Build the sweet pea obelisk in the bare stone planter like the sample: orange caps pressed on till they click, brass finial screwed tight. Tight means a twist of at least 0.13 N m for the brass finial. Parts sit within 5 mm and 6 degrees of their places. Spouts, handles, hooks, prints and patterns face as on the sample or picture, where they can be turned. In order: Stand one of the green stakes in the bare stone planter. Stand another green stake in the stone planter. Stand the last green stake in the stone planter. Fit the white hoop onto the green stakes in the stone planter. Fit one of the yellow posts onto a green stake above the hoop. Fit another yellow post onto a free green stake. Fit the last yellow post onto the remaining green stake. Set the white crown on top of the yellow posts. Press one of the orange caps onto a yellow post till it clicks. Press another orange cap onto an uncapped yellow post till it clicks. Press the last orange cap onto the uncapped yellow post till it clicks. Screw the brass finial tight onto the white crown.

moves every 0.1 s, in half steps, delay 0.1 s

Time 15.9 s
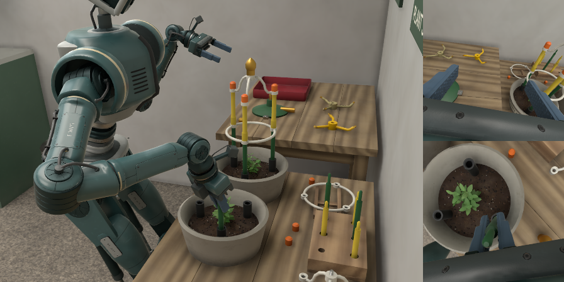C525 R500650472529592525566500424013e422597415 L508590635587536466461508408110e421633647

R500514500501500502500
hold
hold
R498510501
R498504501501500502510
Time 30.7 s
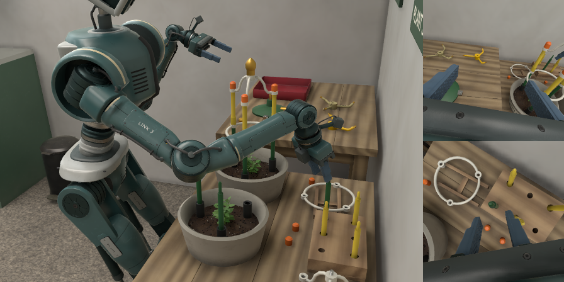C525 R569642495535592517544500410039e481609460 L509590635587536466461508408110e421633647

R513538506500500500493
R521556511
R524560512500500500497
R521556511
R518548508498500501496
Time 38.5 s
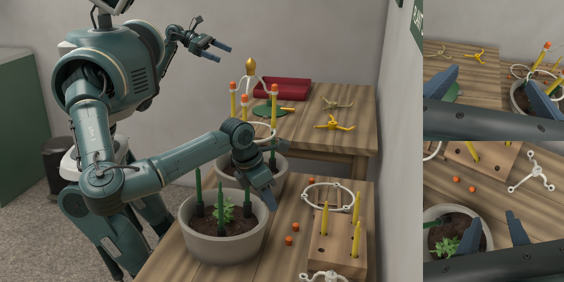C525 R530640458535593512532500405041e442602420 L508590635587536466461508408110e421633647

R558518435
R547514450
R535512467
R517506483
R507502495
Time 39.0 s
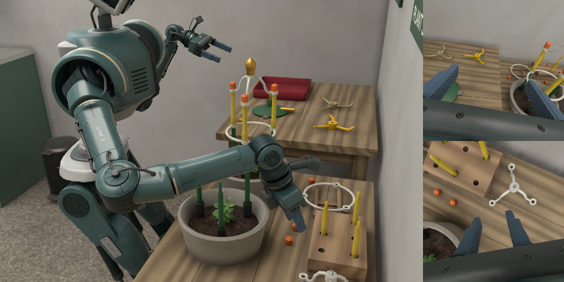C525 R543644444536593512532500405041e449603424 L509590635587536466461508408110e421633647

hold
hold
hold
B500503502
B500508505
B501513509
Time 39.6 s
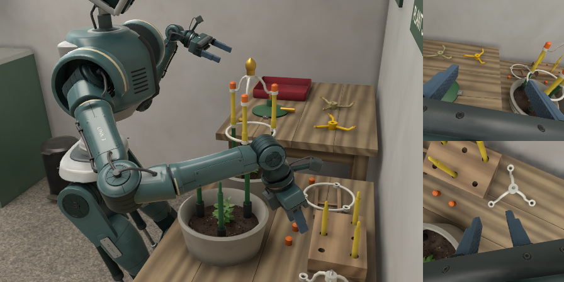C525 R543644445536593512532500405041e450603426 L508590636587536466461508408110e421633648

B502519513
B503524517
B503528520
B503531522
B503534524
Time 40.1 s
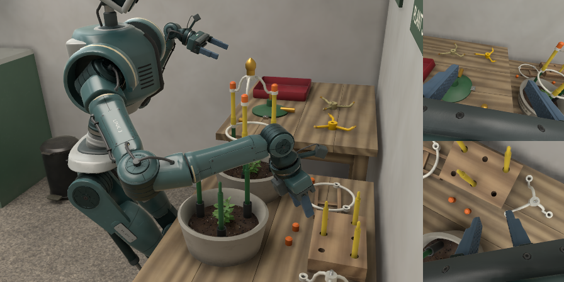C525 R551644465535593514537500407041e461603441 L505590653589536471467508406110e417633661

B504536525
B504537525
B504537525
B503536525
B503534525
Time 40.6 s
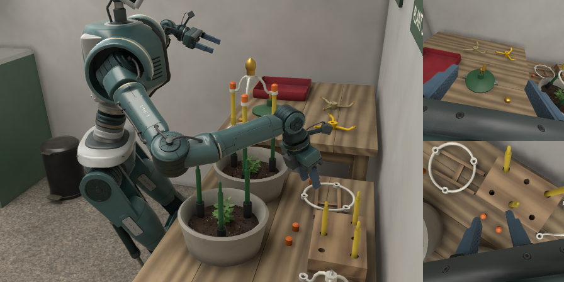C525 R562644497534593517546500411041e474603465 L499590680591536480475508403110e410633680

B503531523
B503528520
B503525517
B502520514
B501515510
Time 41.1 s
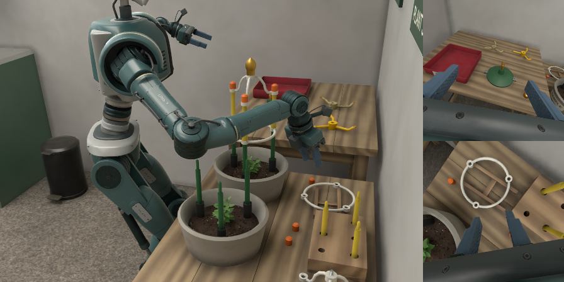C525 R569644524532593520552500415041e483603484 L492590702592536487483508402110e403633694

B501509506
R499500498
hold
hold
hold
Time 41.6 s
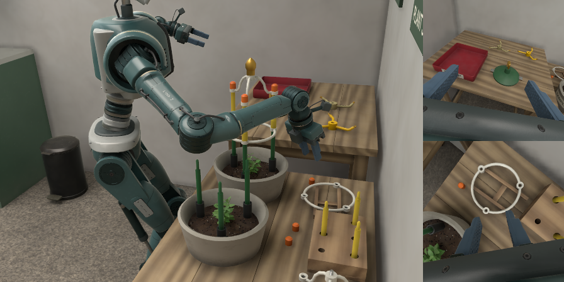C525 R570644529532593520554500416041e484603486 L490590705593536488484508402110e402633696

hold
hold
hold
R506506500498506501500
R514510497496512501500
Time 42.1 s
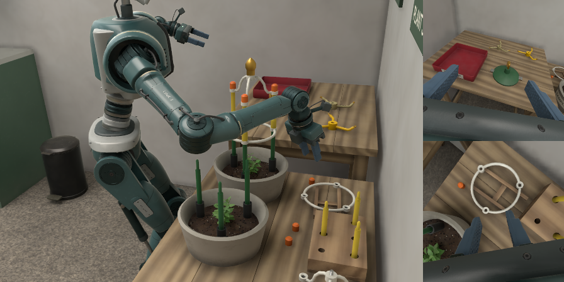C525 R570645529532593519552500415041e485603487 L490590706593536488484508402110e402633696

R522516496496518500500
R526520494494522500497
R528526494492526501500
R528530494492528501500
R525534493492528501500
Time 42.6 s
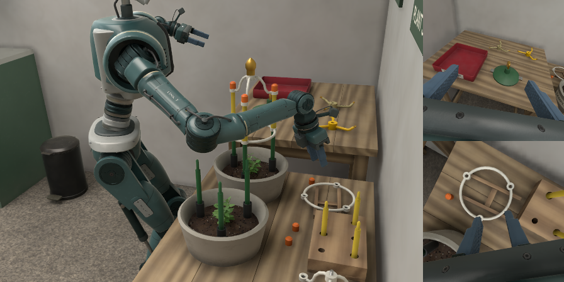C525 R577651527534594507533495406038e490606493 L490590706593536488484508402110e402633696

R521534492492528501500
R516536492492530501500
R512540491492530501500
R506544489492530501500
R502546489492532501497
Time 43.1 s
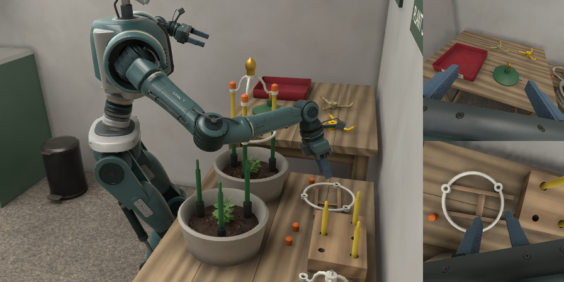C525 R581661525532594491507488401038e494609501 L490590706593536488484508402110e402633696

R496544491492530501500
R495540491492528501500
R492534490492524501500
R493528494494520502500
R494520496496514501500
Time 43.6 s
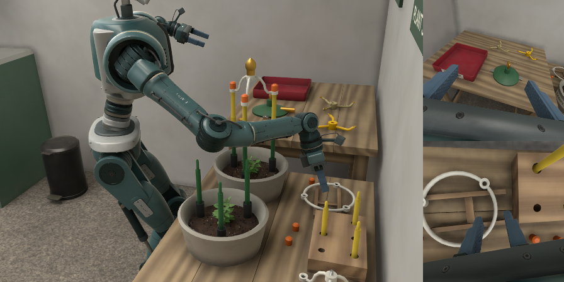C525 R580671522527593477483481403035e495613506 L490590706593536488484508402110e402633696

R497514497497510499500
R497508497497506499500
hold
hold
hold
R508520493501500502495
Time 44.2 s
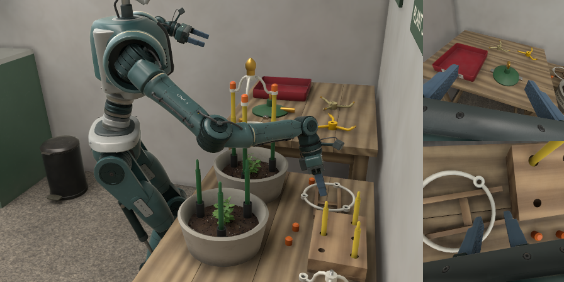C525 R579673522526593474478480405035e496613508 L490590706593536488484508402110e402633696

R515544488501500502489
R518556486
R518556486500500500496
R515548488
R511538489e516496526
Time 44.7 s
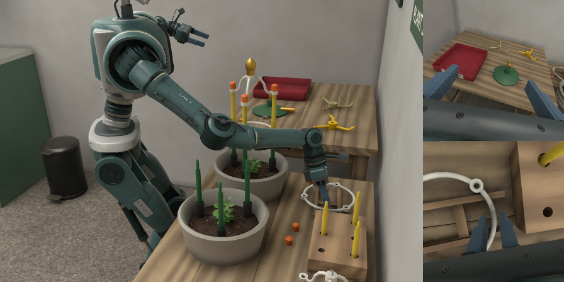C525 R583685519525593474478480405020e499615516 L490590706593536488484508402110e402633696

R506520493e511492513
Re503496503
hold
R500502500500500500481
hold
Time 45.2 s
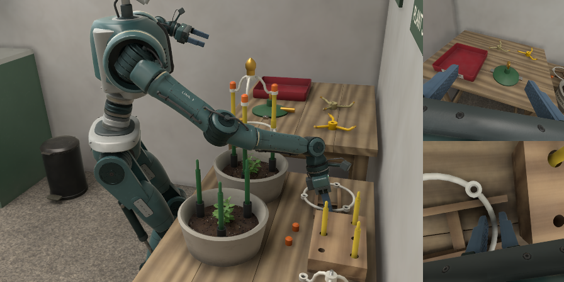C525 R584688518525593474478480405020e500614518 L490590706593536488484508402110e402633695

hold
hold
hold
hold
R500474500
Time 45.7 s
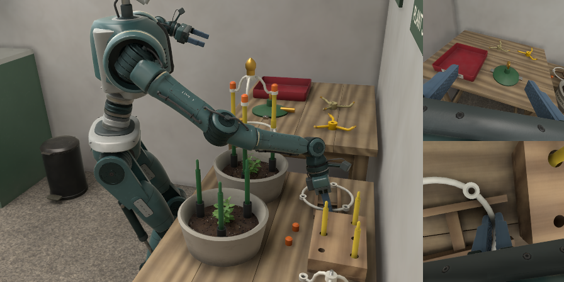C525 R584689517525593474478480405008e500614518 L490590706593536488484508402110e402633695

R502446499500498500500
R501416497500494500500
R501400497500488500500
R503388497500480500500
R503388497503472501500
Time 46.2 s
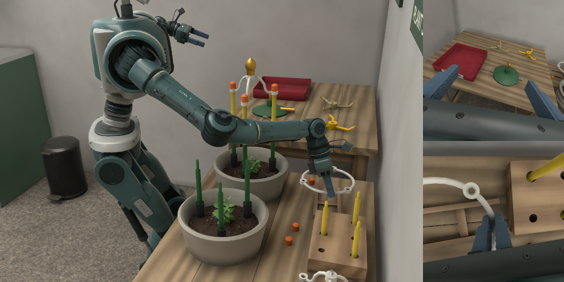C525 R585667517528593476487479403008e498608506 L490590706593536488484508402110e402633695

R501388497501468502500
R501388497500466500500
R501390497500464500500
R503390497500464500500
R503388497500466500500
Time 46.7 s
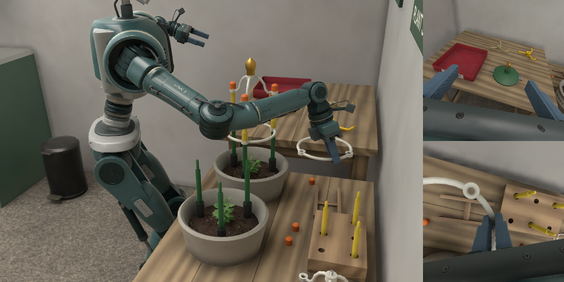C525 R585637516534593486518480404008e497596496 L490590706593536488484508402110e402633695

R501390497500470500500
R499394498500476500500
R500400496501484502500
R500420496501490502500
R500444500
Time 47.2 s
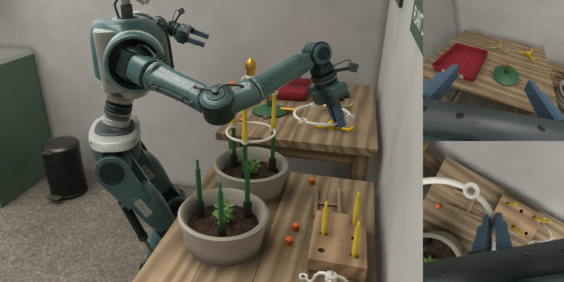C525 R585610516535593494537480409008e499585494 L490590706593536488484508402110e402633695

R500472500
hold
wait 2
R500500500
B499499500
B497496502
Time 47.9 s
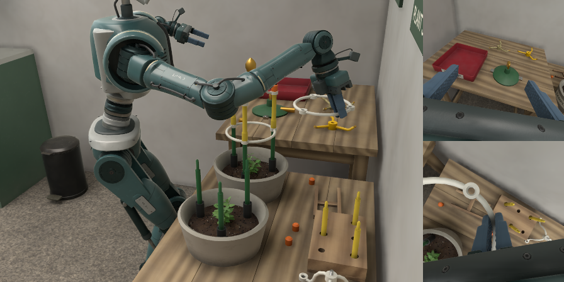C525 R585607515535593494537480409008e500584494 L490590706593536488484508402110e402633695

B495492504
B492488506
R500500500502500499500 B489485508
B486481511
B484478513
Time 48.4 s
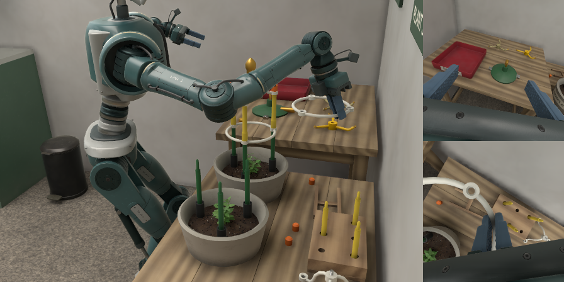C525 R583607513536593495540480410008e499584489 L483590700593536490487508401110e396633688

B482474514
R499500498 B480471515
B478468517
B476466518
B475465519
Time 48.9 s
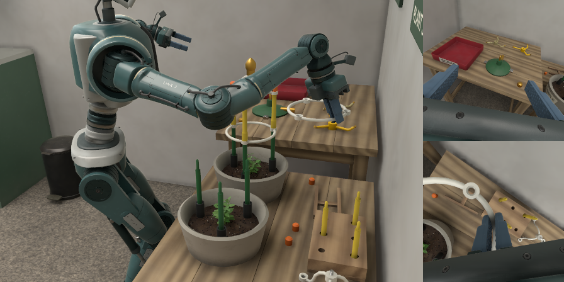C525 R579607505536593497545480413008e496584476 L468590686593536496493508401110e382633669

B474463520
B474462521
B473461521
B472460521
B472460521
